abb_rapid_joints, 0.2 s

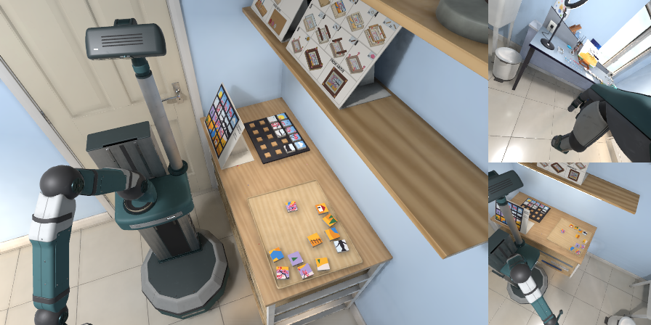R joints 26 29 108 6 0, 588 -245 195, 0 0 -100, 90 -44 0, 37, tips 15 11 124, 15 82 125, 7 44 74. Torso joints 677. Base. Camera 822 279 1227, -64 14 -76, 28 96 -6
MoveAbsJ [26.5,29.2,107.8,6.1,-0.2], vmax, fine, tool0;
g_MoveTo 37.0;
Set_thumb [15.5,11.1,124.2];
Set_index [15.4,82.3,125.2];
Set_middle [6.5,43.9,74.4];
Set_torso [677.2];
Set_base [0.0,0.0,0.0];

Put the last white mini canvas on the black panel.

MoveAbsJ [26.5,28.9,108.2,5.9,-0.2], vmax, fine, tool0;
g_MoveTo 37.2;
Set_thumb [15.4,11.0,124.2];
Set_index [15.4,81.7,125.2];
Set_middle [6.5,43.9,73.7];
Set_base [13.3,0.0,0.2];
